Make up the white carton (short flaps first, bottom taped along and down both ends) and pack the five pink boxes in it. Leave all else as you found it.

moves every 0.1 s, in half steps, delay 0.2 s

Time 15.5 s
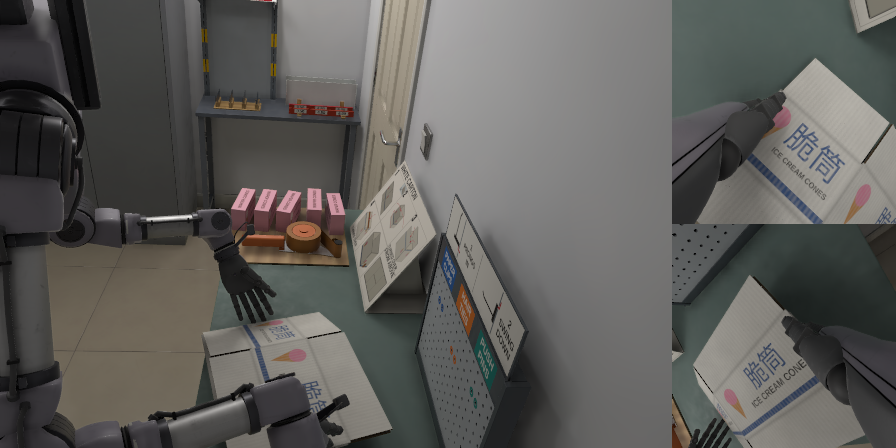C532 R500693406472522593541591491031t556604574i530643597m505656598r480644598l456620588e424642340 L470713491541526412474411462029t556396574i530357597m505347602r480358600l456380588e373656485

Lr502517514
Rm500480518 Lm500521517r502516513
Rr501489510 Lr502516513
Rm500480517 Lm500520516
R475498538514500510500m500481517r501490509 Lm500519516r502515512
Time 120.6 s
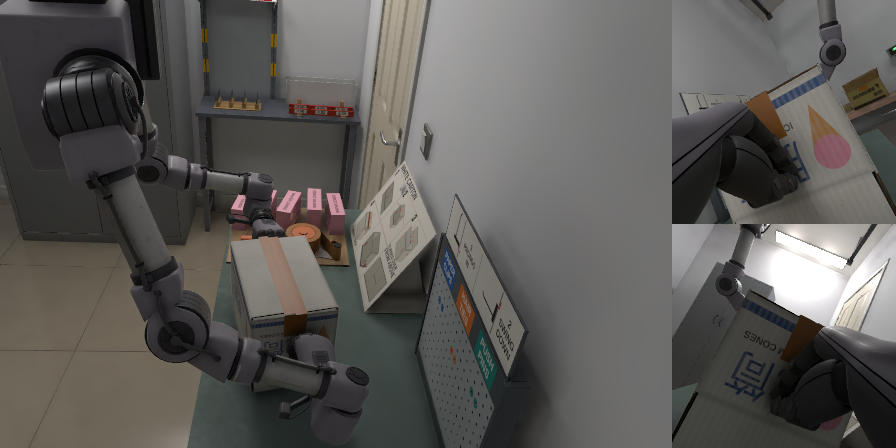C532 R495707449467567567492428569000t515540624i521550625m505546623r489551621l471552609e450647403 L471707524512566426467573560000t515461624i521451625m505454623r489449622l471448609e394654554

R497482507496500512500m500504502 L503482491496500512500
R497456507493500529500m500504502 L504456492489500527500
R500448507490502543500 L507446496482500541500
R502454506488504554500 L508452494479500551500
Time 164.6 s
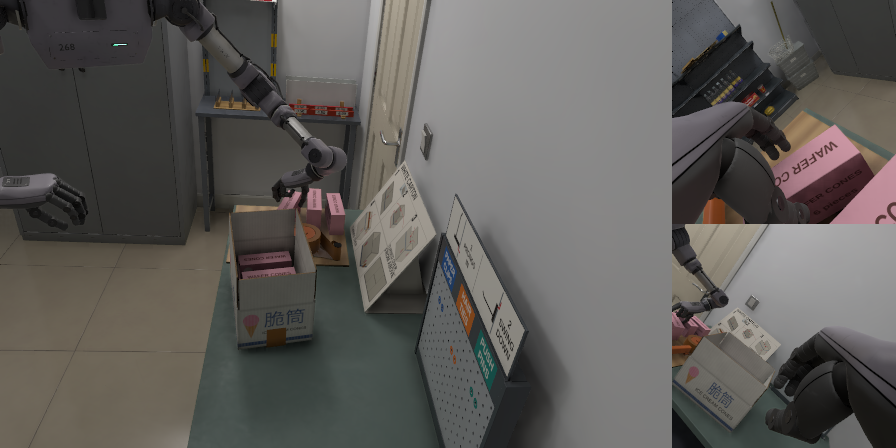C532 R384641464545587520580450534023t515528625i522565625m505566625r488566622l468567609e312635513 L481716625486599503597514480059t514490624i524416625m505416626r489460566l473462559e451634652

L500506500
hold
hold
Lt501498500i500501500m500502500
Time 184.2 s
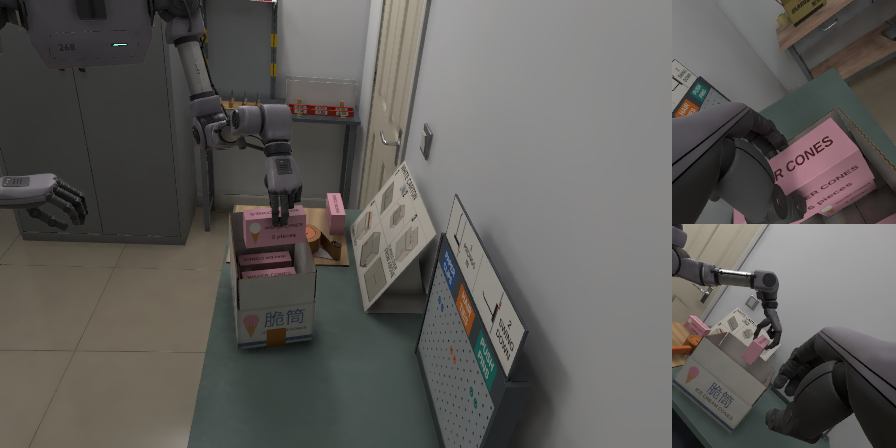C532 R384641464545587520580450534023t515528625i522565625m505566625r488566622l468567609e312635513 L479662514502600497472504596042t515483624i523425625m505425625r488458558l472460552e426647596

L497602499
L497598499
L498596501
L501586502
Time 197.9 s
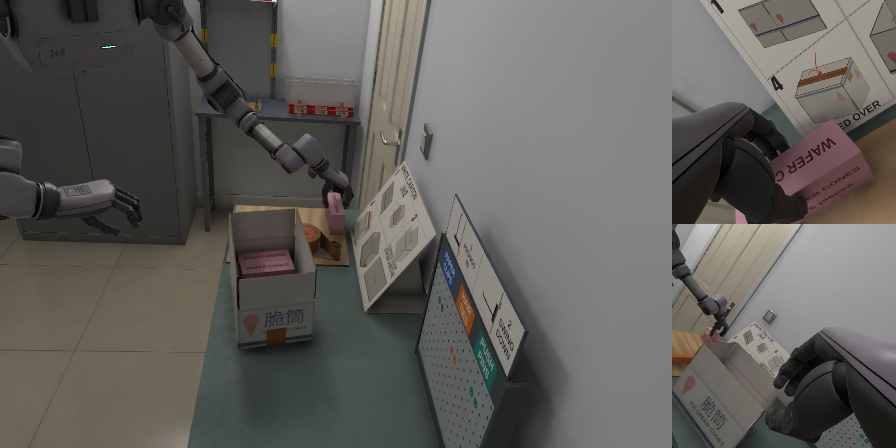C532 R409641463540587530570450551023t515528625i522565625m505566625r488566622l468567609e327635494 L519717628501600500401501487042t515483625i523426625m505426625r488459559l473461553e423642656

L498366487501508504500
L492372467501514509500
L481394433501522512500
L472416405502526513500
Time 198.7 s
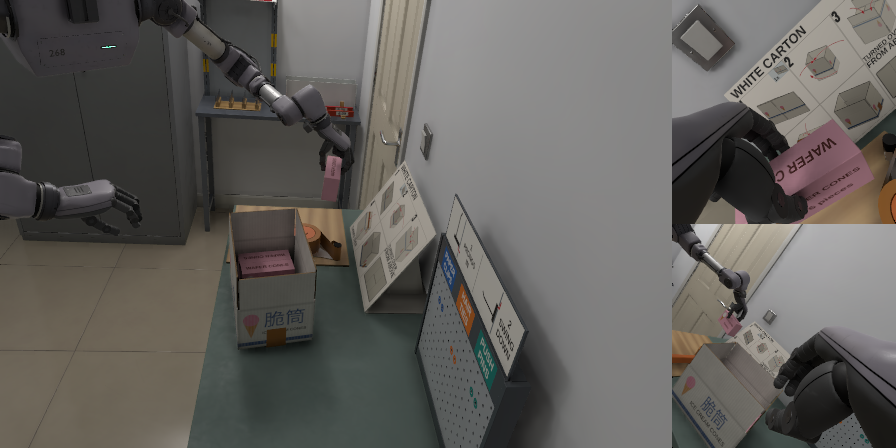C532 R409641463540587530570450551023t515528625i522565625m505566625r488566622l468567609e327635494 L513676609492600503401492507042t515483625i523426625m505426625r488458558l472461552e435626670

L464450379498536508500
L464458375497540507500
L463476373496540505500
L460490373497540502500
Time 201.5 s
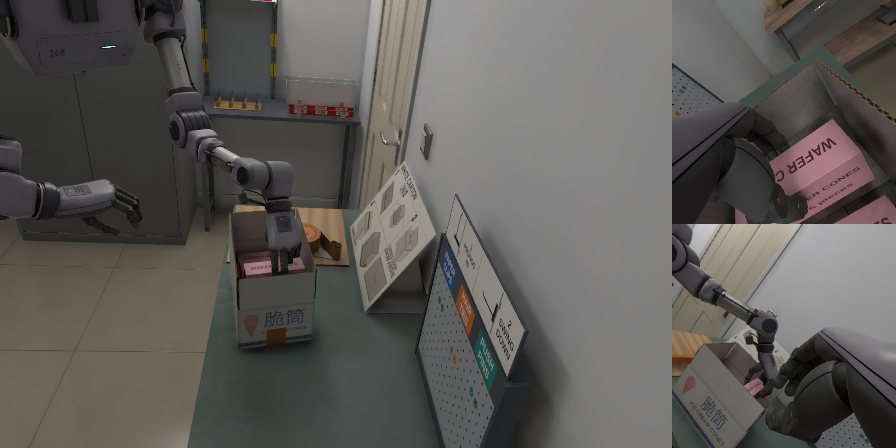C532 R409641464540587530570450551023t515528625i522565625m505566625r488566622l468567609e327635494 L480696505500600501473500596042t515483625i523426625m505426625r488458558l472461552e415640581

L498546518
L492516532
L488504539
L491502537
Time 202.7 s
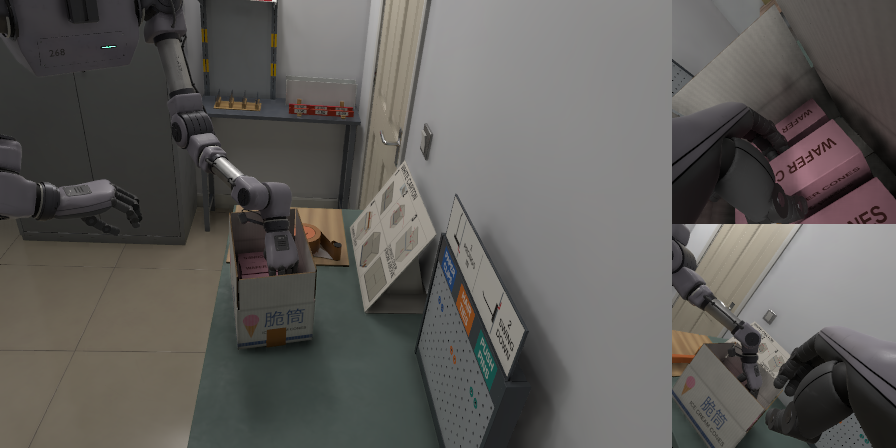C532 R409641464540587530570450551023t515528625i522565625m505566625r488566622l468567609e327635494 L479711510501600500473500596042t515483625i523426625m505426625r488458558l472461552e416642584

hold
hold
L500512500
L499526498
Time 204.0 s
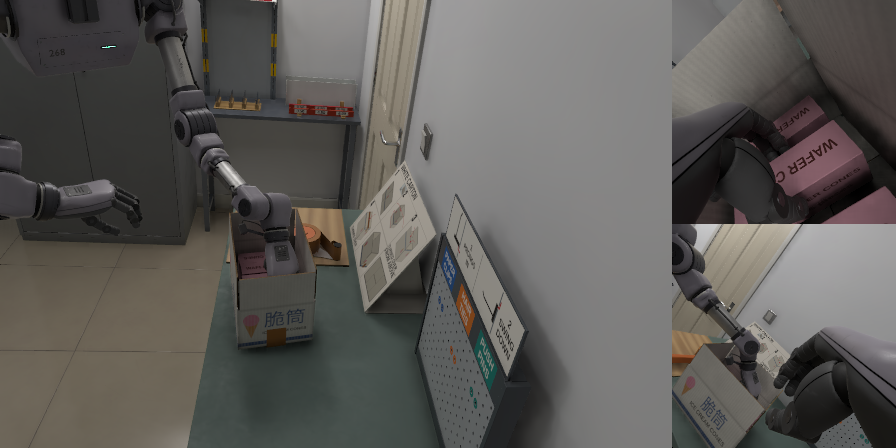C532 R409641464540587530570450551023t515528625i522565625m505566625r488566622l468567609e327635494 L480717507502600499473502596042t516484625i523427625m505427625r488457557l472461552e418639580

Lm500499500
Li500498500m500498500
Lt500500499i500498500m500497500
Lt500502500i500497500m500495501
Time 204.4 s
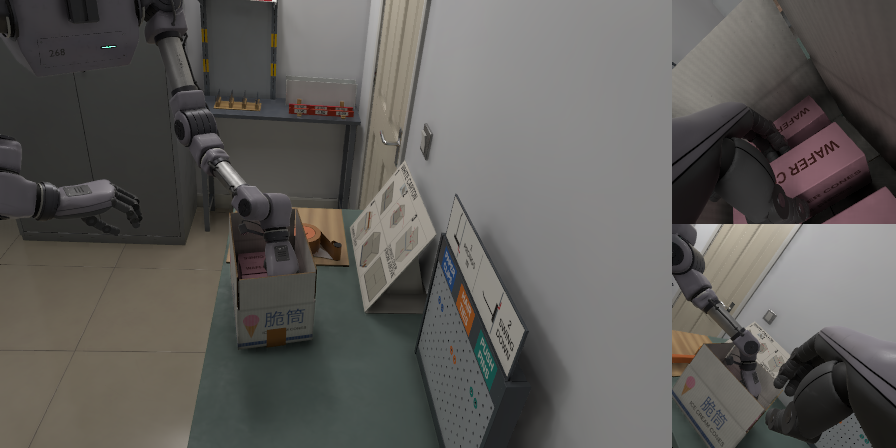C532 R409641463540587530570450551023t515528625i522565625m505566625r488566622l468567609e327635494 L480717507502600499473502596045t516487625i523426625m505428624r488457557l472461552e418639580

Lm500494501
Lm500493501
Lm500492502
Lt500499500m500492502
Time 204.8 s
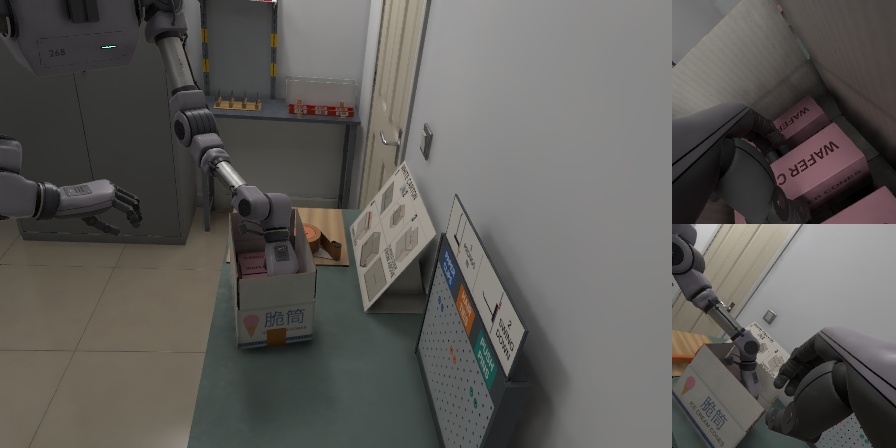C532 R409641464540587530570450551023t515528625i522565625m505566625r488566622l468567609e327635494 L480717507502600499473502596048t515489625i523423625m505428624r488457557l472461552e418639580

Lt500498500m500492502
Lm500491502
Lt500499500
Lm500490502
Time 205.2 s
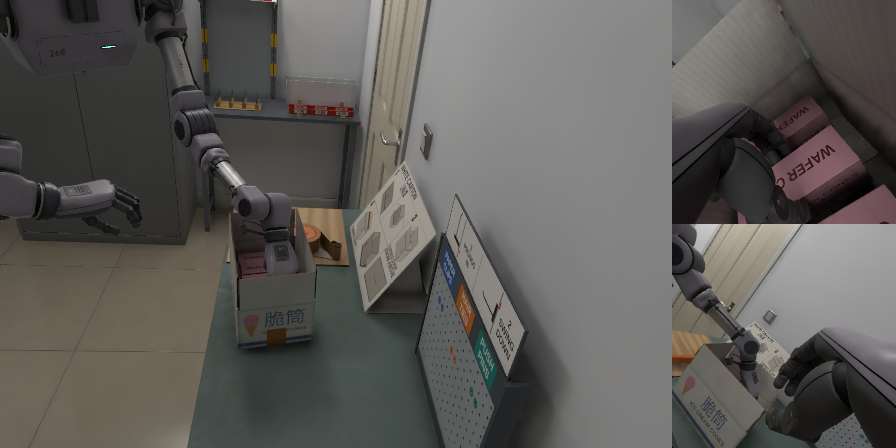C532 R409641464540587530570450551023t515528625i522565625m505566625r488566622l468567609e327635494 L480717507502600499473502596049t515489625i523423625m505426624r488457557l472461552e418639581

L498504501m500490502
L497476499m500489502
L498440497
L499400496t500499500i500498500m500499500r500501502l500501501
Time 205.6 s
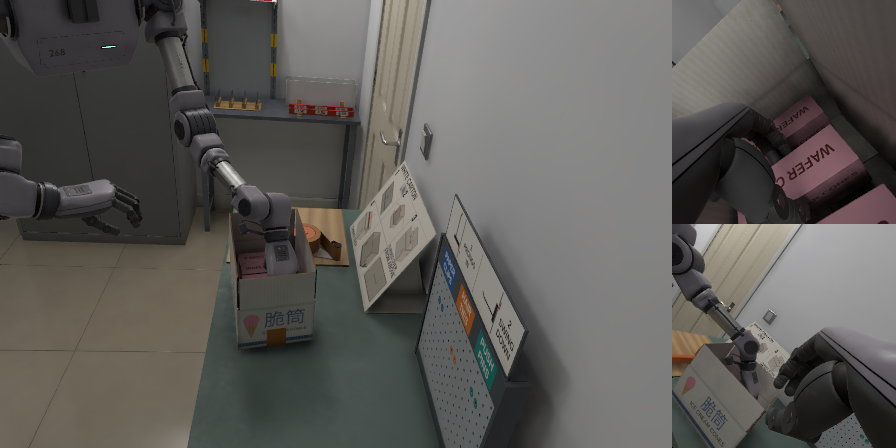C532 R409641464540587530570450551023t515528625i522565625m505566625r488566622l468567609e327635494 L480717507502600499473501596049t515488625i523423625m505425625r488457557l472461552e418639581

L500378500t500498500m500505499r500501505l500501504
L498364501r500501505l500501505
L498362504r500501505l500501505
L495372521504502502500r500501504
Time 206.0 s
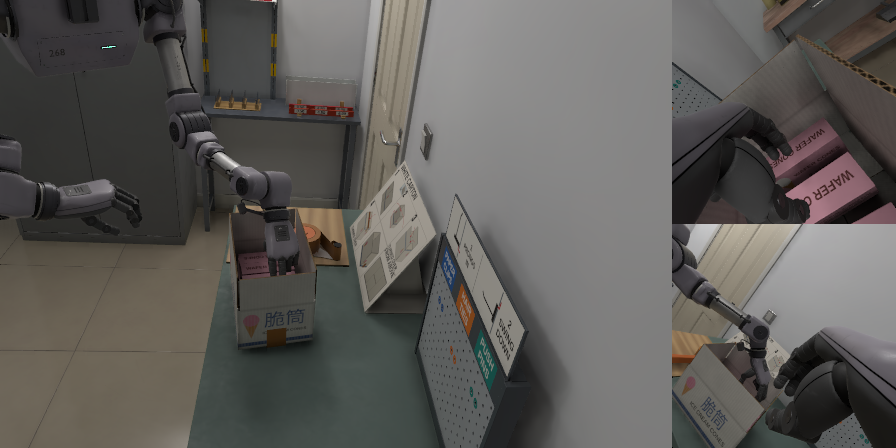C532 R409641463540587530570450551023t515528625i522565625m505566625r488566622l468567609e327635494 L479702507501600500473501596053t515487625i523422625m505416626r488458558l473461553e414642583

L490390543505502504500m500501500r500501503l500500502
L484410566508504504500r500501502
L480424581509504503500l500500501
L478436585509504503500r500500501
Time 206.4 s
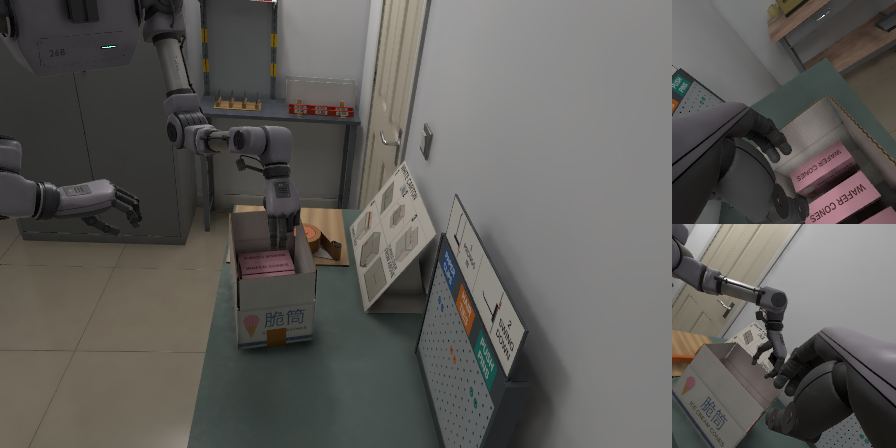C532 R409641463540587530570450551023t515528625i522565625m505566625r488566622l468567609e327635494 L478671511501600501474499596050t516486625i523421625m505421625r489460565l473462558e413642583

L478440582509504503500
L488462554
hold
hold
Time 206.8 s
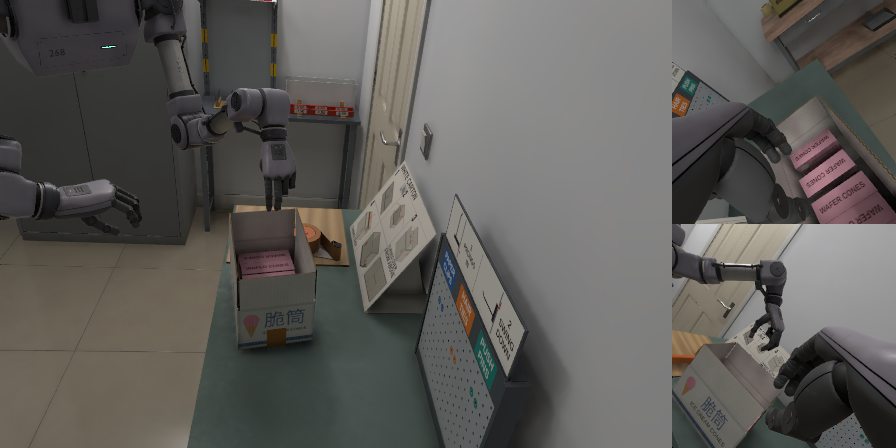C532 R409641464540587530570450551023t515528625i522565625m505566625r488566622l468567609e327635494 L474658526500600506476494597049t516486625i523421625m505421625r489460566l473462559e414645590

hold
hold
hold
hold
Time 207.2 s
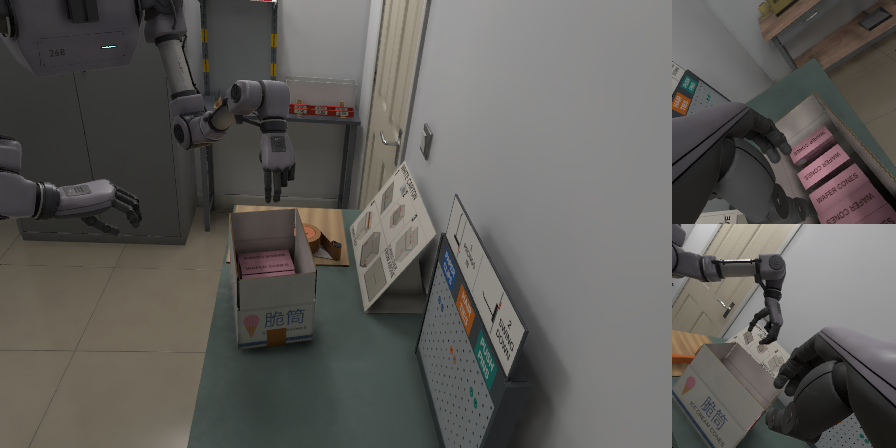C532 R409641463540587530570450551023t515528625i522565625m505566625r488566622l468567609e327635494 L473655531499600508477492597049t516486625i523421625m505421625r489460566l473462559e415646591

hold
hold
hold
hold
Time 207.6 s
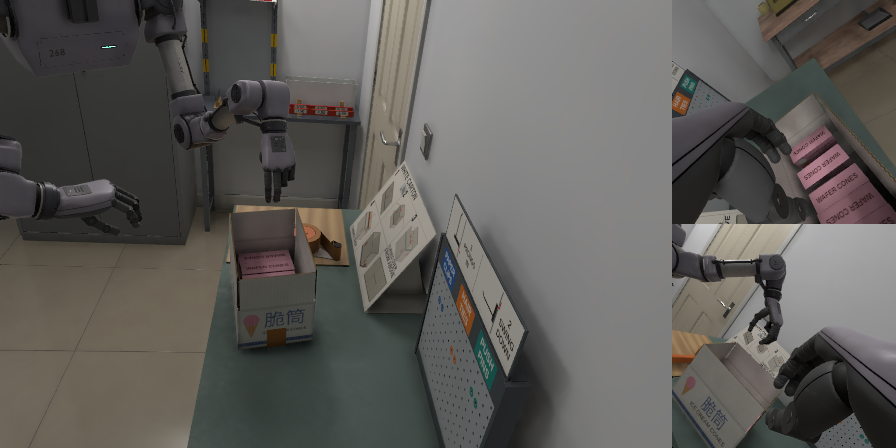C532 R409641464540587530570450551023t515528625i522565625m505566625r488566622l468567609e327635494 L473655531499600508477492597049t516486625i523421625m505421625r489460566l473462559e415646591

hold
hold
hold
hold
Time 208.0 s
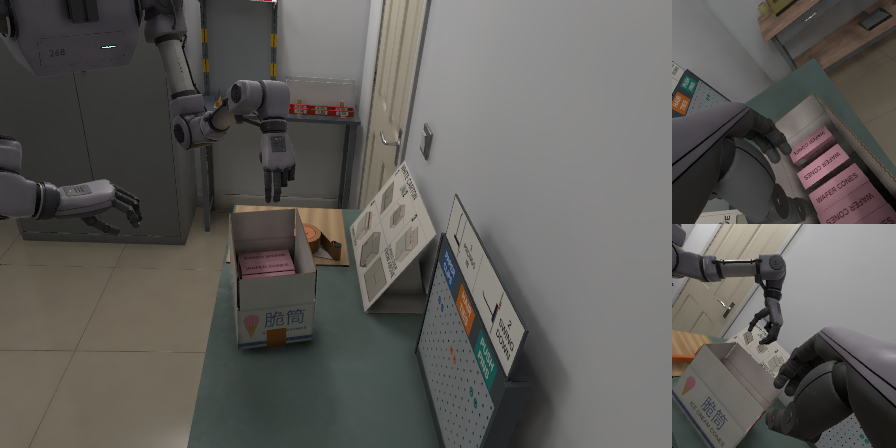C532 R409641464540587530570450551023t515528625i522565625m505566625r488566622l468567609e327635494 L473655531499600508477492597049t516486625i523421625m505421625r489460566l473462559e415646591

done
